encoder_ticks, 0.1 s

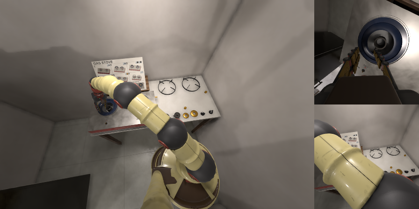R joints -53 51 16 57 22 54 1, 442 684 144, -19 24 -95, 60 -74 -31, 50. Torso joints 243. Base. Camera 43 204 955, 48 1 -88, 3 -100 1
1445,2624,2231,2691,2296,2657,2065,50,243,0,0,2048

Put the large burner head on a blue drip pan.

1468,2539,2272,2782,2277,2642,1989,85,243,0,0,2048
